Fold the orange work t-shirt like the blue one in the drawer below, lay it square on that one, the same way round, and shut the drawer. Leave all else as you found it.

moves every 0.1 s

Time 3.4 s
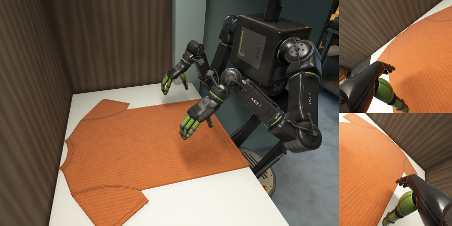C537 R505645496499600501407500464096t515488623i521606624m504606625r487607622l472604602e557657536 L523636408500600499593500536096t515512623i521394624m504394625r487393622l472396602e604624384

R501499501 L501499501
B498501499
B491505498
B482510496
L504497501 B473515494
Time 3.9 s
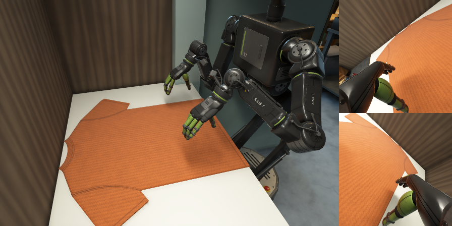C537 R510645496500600501406500465096t515488623i521606624m504606625r487607622l472604602e562657536 L527636408501600499594500535096t515512623i521394624m504394625r487393622l472396602e608624383

B466519493
B459523491
R500499500 B453526490
B449529489
B445531488
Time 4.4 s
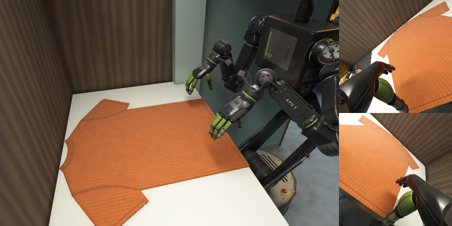C537 R539645496499600501405500468096t515488623i521606624m504606625r487607622l472604602e590657534 L553635407500600499595500532096t515512623i521394624m504394625r487393622l472396602e630624379

B443532487
B442533487
B443533487
B445531488
B448529488
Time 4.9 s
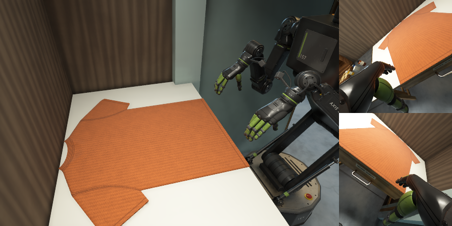C537 R575644493499600501404500473096t515488623i521606624m504606625r487607622l472604602e627657529 L584635404500600500596500527096t515512623i521394624m504394625r487393622l472396602e659624373

B453526489
B459523491
B465519493
B473515494
B482511496
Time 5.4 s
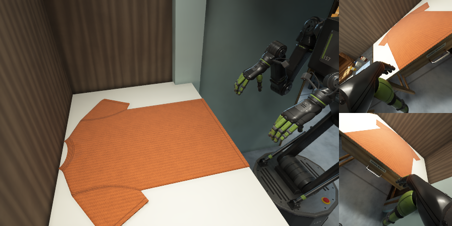C537 R597644492499600501403499476096t515488623i521606624m504606625r487607622l472604602e652657525 L604635402500600500597500524096t515512623i521394624m504394625r487393622l472396602e679624368

B490506498
hold
hold
hold
hold
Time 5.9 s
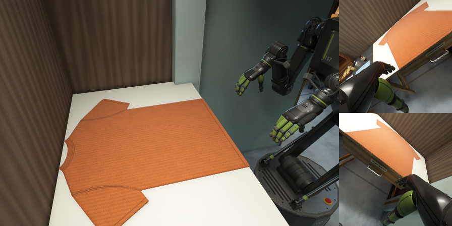C537 R598645491500600501403500476096t515488623i521606624m504606625r487607622l472604602e655657525 L604636402500600500597500524096t515512623i521394624m504394625r487393622l472396602e681624368

hold
hold
L501499501
hold
hold
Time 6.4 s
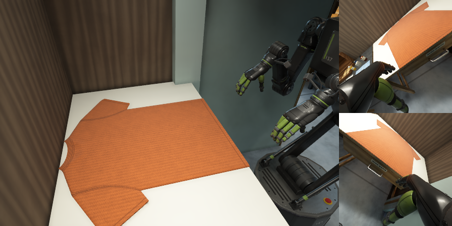C537 R598645491499600501403500476096t515488623i521606624m504606625r487607622l472604602e655657524 L605636401500600500597500524096t515512623i521394624m504394625r487393622l472396602e682624367

hold
R502504493499500504500t500511501i500489501m500488500r500488500l500491504e505503509
R503510485498500508500e510506519
R502516477497501513500t500513501i500487500m500488500r500489500e513507527
R500520472496501516500t500512500i500489500m500488500r500489500l501493503e512505532
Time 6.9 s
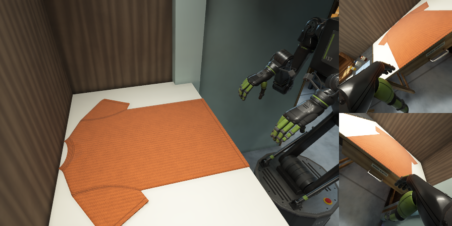C537 R598650483485599498404485477077t515501624i521592625m504593625r488594622l472595606e659659532 L605636402500600500597500524096t515512623i521394624m504394625r487393622l472396602e682624367

R499524470495500517500t500512500i500488500m500488500r500488500l501486503e505502534
R496526470494499518500t500512500i500488500m500488500r500488500l500483502e497498532
R493528471494499518500t500511500i500489500m500488500r500488500l500487501e497498524
R491528473495500518500t500503500i500498500m500499500r500494500l500497500e505500510
R489529475495500518500t501516498i500492499m500496499r500495500l500498500e511502501
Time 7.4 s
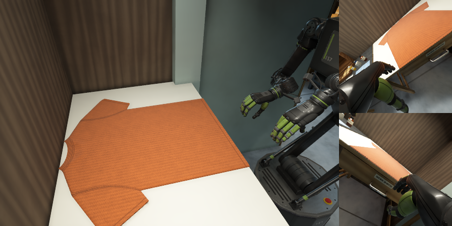C537 R593665466454588490415453479048t515516625i521578625m504579625r488577622l472578609e660659545 L605636402500600500597500524096t515512623i521394624m504394625r487393622l472396602e682624367

R487529476494500519500t500503500i500497500m500497500l500499500e511503496
R485530479494500519500t500501500i500498500m500499500e507503492
R483532481495499518500t501512497i500493499m500494499
R481531483496499515500t500498500i500501500m500499500
R479529485496500512500
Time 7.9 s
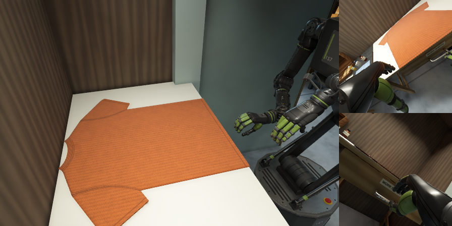C537 R582682455429568483434427484032t516525623i521572625m504574625r488575622l472577609e662660539 L605636401500600500597500524096t515512623i521394624m504394625r487393622l472396602e682624367

R480524488497500509500i500504501
R484517493498500507500
R491508497
R498501500
hold
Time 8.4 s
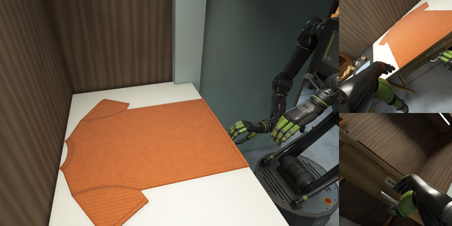C537 R576689452423562481440421485040t515519624i521574626m504575625r488575622l472577609e657658532 L605636402500600500597500524096t515512623i521394624m504394625r487393622l472396602e682624367

hold
hold
hold
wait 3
R493501501
R486504500
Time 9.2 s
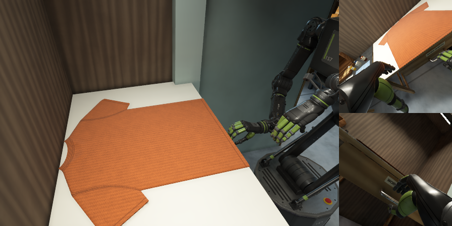C537 R574690452424562481440421486040t515519624i521574626m504575625r488575622l472577609e657658531 L605636402500600500597500524096t515512623i521394624m504394625r487393622l472396602e682624367

R483507499
R483509497
R485510497
R488510498
R494505499
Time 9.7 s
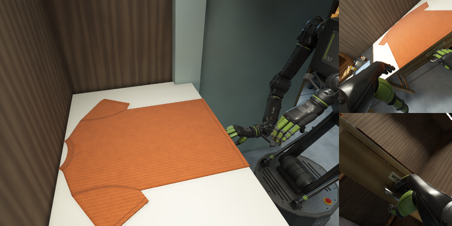C537 R566695450424562481440421486040t515519624i521574626m504575625r488575622l472577609e651655525 L605636401500600500597500524096t515512623i521394624m504394625r487393622l472396602e682624367

hold
hold
R500499501
hold
hold
R501499501t500505500i500494500m500495500r500495500l500495500
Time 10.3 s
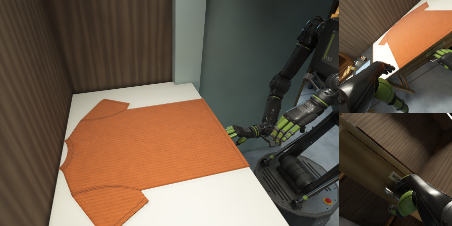C537 R566695450424562481440421486040t515519624i521574626m504574625r488575622l472577609e650655524 L605636401500600500597500524096t515512623i521394624m504394625r487393622l472396602e682624367

hold
Rt500505500i500494500m500495500r500495500l500495500
Rt500504500i500494500m500495500r500495500l500495500
Rt500504500i500494500m500495500r500495500l500495500
Ri500494500m500495500r500494500l500495500
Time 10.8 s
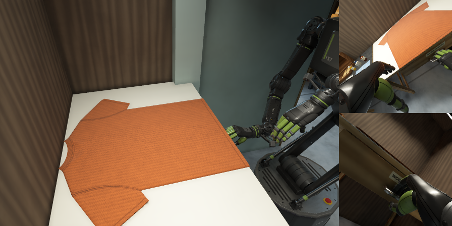C537 R566695450424562481440421486023t515526624i521564626m504566625r488566622l472568609e650655524 L605636401500600500597500524096t515512623i521394624m504394625r487393622l472396602e682624367

Rt500504500i500494500m500495500r500494500l500495500
Rt500504500i500494500m500495500r500494500l500495500
Rt500504500i500493500m500495500r500494500l500495500
Rt500504500i500493499m500495500r500494500l500495500
Rt500504500i500493499m500495500r500494500l501495500
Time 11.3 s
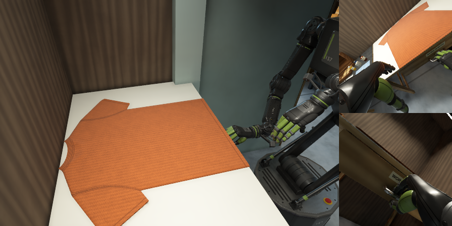C537 R566695450424562481440421486010t516532624i521555626m504558625r487557622l472560609e650655524 L605636401500600500597500524096t515512623i521394624m504394625r487393622l472396602e682624367

Rt499504500i500498499m500495500r500494500l501494500
Rt499505500m500495500r500500499l500495500
Rt500505500m500495500l500495500
Rt500505500m500496500l500500499
Rt500501500m500499500r500499500l501498499
Rt502515494i499492497m500496497r500498499l501497499
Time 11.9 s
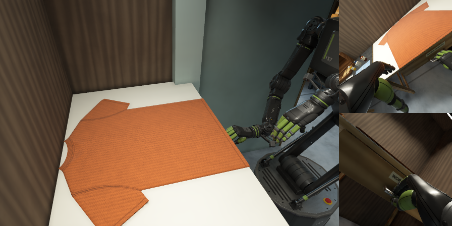C537 R566695450424562481440421485001t515537625i521554625m504552626r487557622l472557609e650655524 L605636401500600500597500524096t515512623i521394624m504394625r487393622l472396602e682624367

Rt504528486i499484493m501492495r501495498l500498499
Rt505537479i498479490m501489494r501494497l501497499
Rt505534481m501491495
Rl500496499
hold
hold
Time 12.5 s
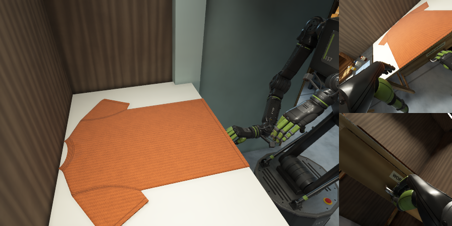C537 R565696450424562482440422485000t516542623i522551624m505549624r488555621l472557609e650655524 L605636401500600500597500524096t515512623i521394624m504394625r487393622l472396602e682624367

R505497502
R510497503
R514497504
R516497504
R520497505
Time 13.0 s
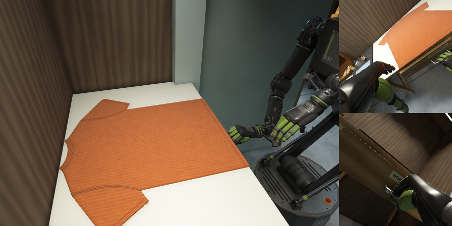C537 R570696451424562482440422485000t516542623i522551624m505549624r488555621l472557609e653657527 L605636401500600500597500524096t515512623i521394624m504394625r487393622l472396602e682624367

R523497506
R525497507
R525497507
R525497507
R525497507t504532482m499494496l501495499
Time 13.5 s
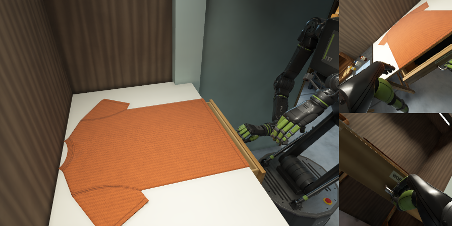C537 R583696455424562482440422484000t516542623i522551624m505549624r488555621l472557609e661660534 L605636401500600500597500524096t515512623i521394624m504394625r487393622l472396602e682624367

R525497507
R524497507
R524497507
R525497507
R525497507e510501510
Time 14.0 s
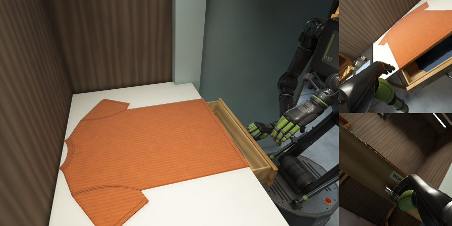C537 R596696458424562482440422484000t516542623i522551624m503549624r488555621l473557609e669661539 L605636401500600500597500524096t515512623i521394624m504394625r487393622l472396602e682624367

R525497507
R524497507
R525497507
R525497507
R525497507t504532482i497481490m501495497l501494498
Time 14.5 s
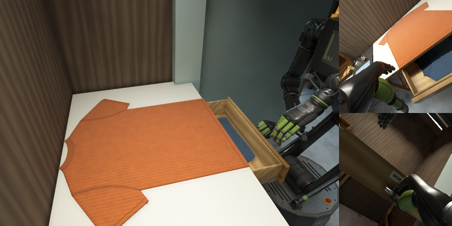C537 R609696461424562482440422484000t516541623i522551624m503549624r488555621l473557609e676662544 L605636401500600500597500524096t515512623i521394624m504394625r487393622l472396602e682624367

R525497507
R525497507
R524497507
R524497507
R521497506
